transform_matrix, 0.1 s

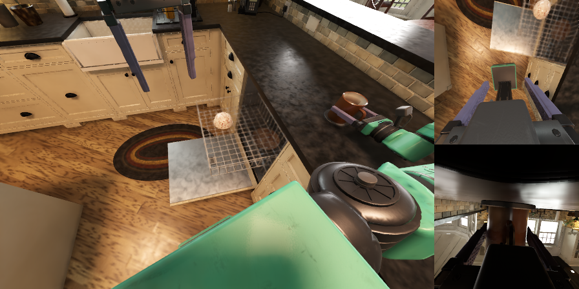R 278 -686 971, 97 -19 -16, 20 98 0, 76. L 384 -74 1209, 0 0 -100, 0 -100 0, 80. Camera 115 -37 1362, 50 -26 -83, -46 -89 0
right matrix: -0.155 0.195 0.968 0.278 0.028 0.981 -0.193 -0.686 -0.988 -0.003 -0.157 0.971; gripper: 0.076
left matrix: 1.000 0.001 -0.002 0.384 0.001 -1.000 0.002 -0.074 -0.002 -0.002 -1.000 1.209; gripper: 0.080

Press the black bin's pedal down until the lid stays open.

right matrix: -0.156 0.194 0.968 0.278 0.029 0.981 -0.192 -0.686 -0.987 -0.002 -0.159 0.971; gripper: 0.080
left matrix: 1.000 0.001 -0.001 0.384 0.001 -1.000 0.000 -0.074 -0.001 0.000 -1.000 1.209
